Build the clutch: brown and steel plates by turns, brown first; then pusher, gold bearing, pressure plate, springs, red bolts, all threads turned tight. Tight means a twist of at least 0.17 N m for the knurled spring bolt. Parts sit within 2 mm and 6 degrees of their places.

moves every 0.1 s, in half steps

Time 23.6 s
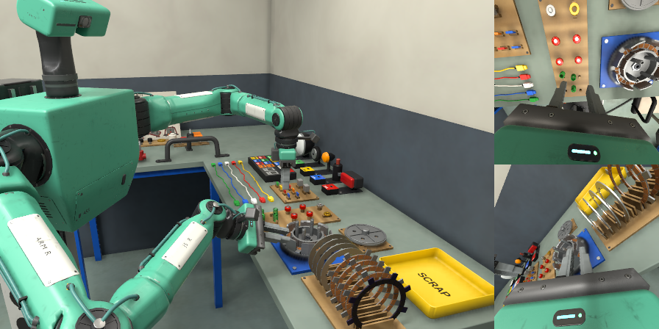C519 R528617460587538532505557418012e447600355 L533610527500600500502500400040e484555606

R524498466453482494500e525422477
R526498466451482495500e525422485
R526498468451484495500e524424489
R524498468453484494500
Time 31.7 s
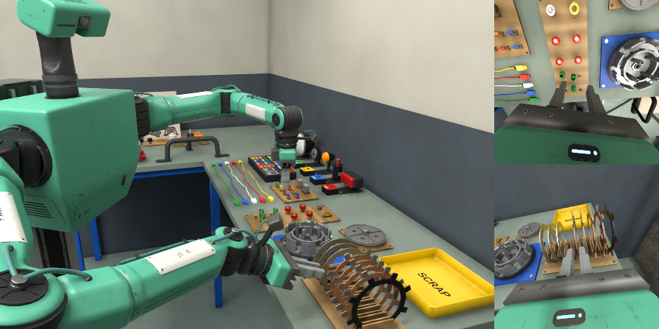C519 R541616421588539526528500404012e437571334 L533610527500600500502500400040e483555606

hold
hold
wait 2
R496500501
hold
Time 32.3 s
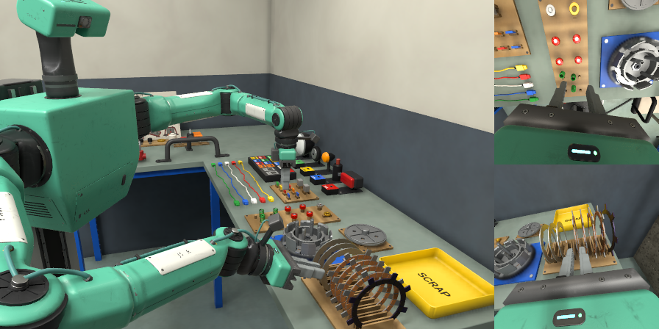C519 R541616421588539526528500404012e437571334 L533610527500600500502500400040e483555606

hold
hold
R511504503
R525510508
R529512509
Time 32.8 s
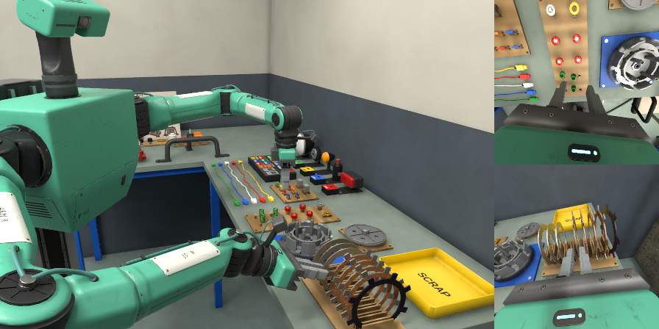C519 R544618422588539526528500404012e440572336 L533610527500600500502500400040e483555606

R527510507
R514504505
hold
hold
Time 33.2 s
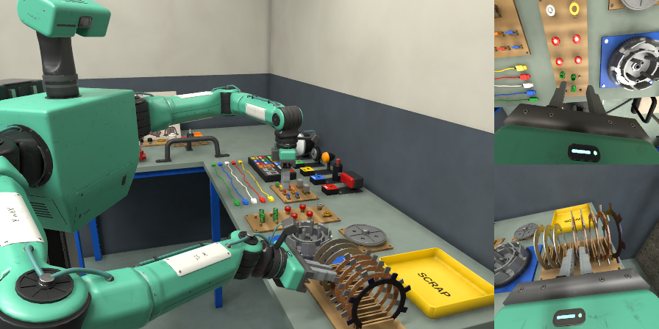C519 R548619423588539526528500404012e442573338 L533610527500600500502500400040e483555606

R498498499500500500488
hold
hold
hold
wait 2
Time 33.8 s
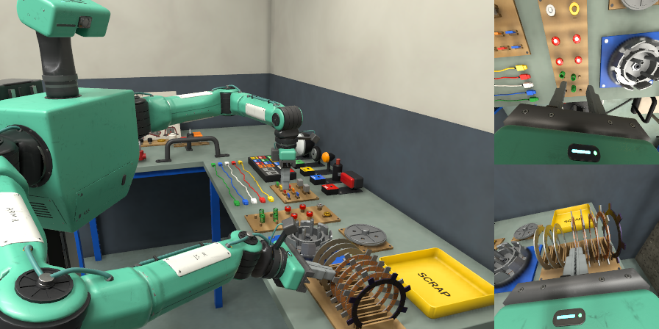C519 R548619423588539526528500404001e442573338 L533610527500600500502500400040e483555606

R498474499
R498448499e505458496
R498424499e508440498
R496408501e503436495
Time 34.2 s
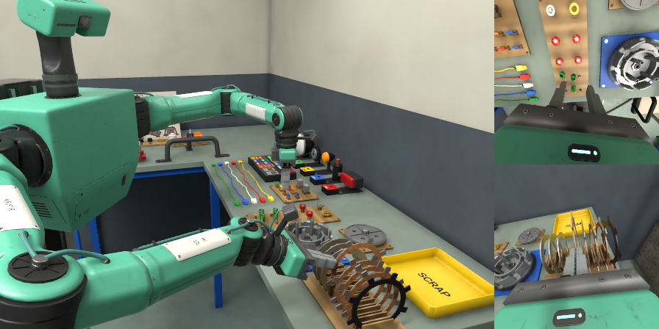C519 R548609423588539526528500404001e442565337 L533610527500600500502500400040e483555606

R496402501e501432496
R497400503502500499500e499430498 Le503502495
R492412517513504503500
R486432533524508506500
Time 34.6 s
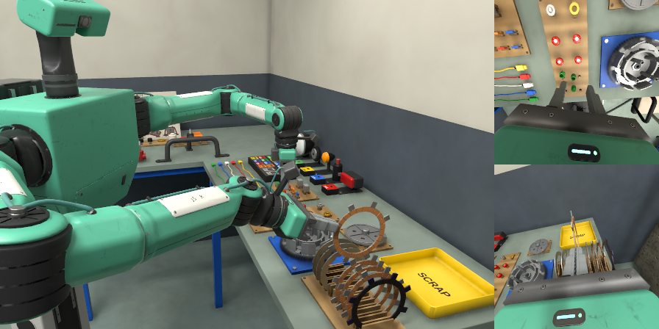C519 R547589424588539526527505404001e442552336 L533610527500600500502500400040e483555606

R480466549535512507500
R479498560544514509500
R478512564548516510500e528566526
R478512562548516510500e527568530
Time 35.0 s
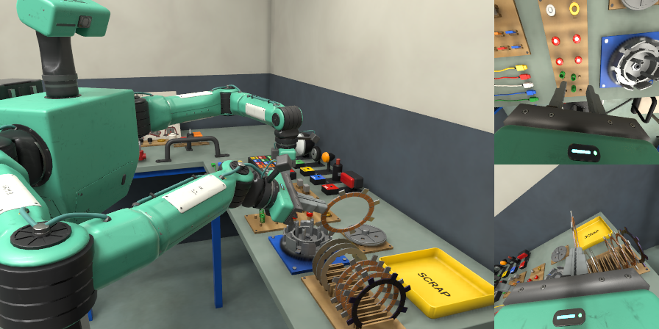C519 R544586435589537528517531407001e447560341 L533610527500600500502500400040e483555606

R476512565548516508500e526574534
R476516565548516508500
R478520564546514508500
R476528565548514510500
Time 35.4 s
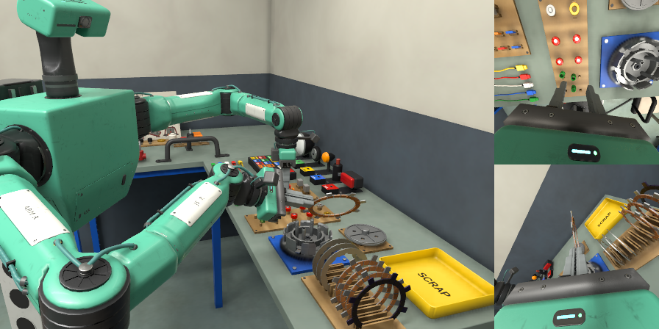C519 R539590452590532530501567426001e453578349 L533610527500600500502500400040e483555606

R476534565548516510500e512594557
R476540565548516510500e507594562
R476542565546516508500e498598567
R477544567546516508500e489602574
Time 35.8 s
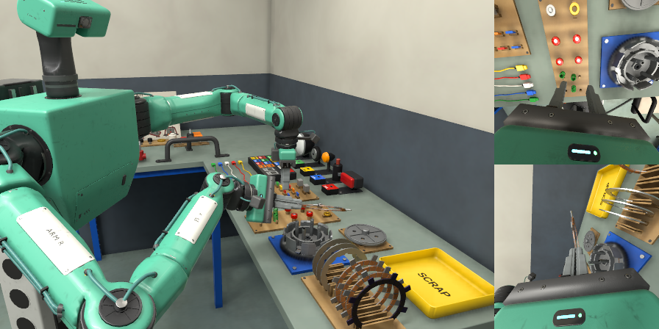C519 R535598464591528529489587452001e454599363 L533610527500600500502500400040e483555606

R476542565548514508500e482598578
R478546562546514508500
R482550548535512507500e456598574
R486556533524508504500e446586561
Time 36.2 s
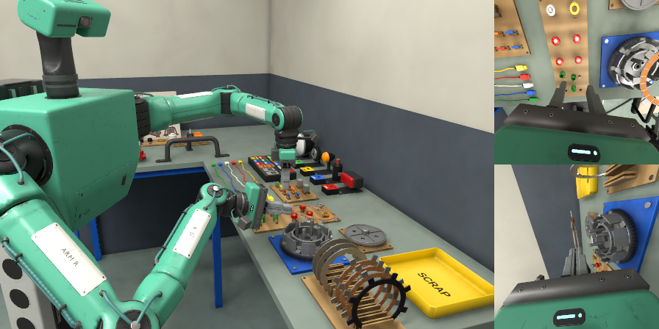C519 R531608479593524528479597486001e448621380 L533610527500600500502500400040e484555606

R492554515513504501500e448564537
R495546504e455548525
R498526499e474528511
Re493508504
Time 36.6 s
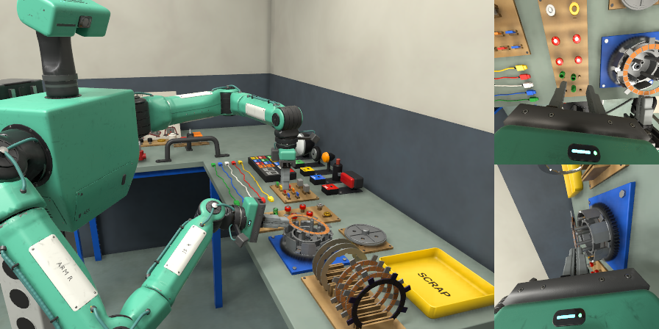C519 R530619482593523527478597494001e439632387 L533610527500600500502500400040e484555606

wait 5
R497496497
hold
hold
hold
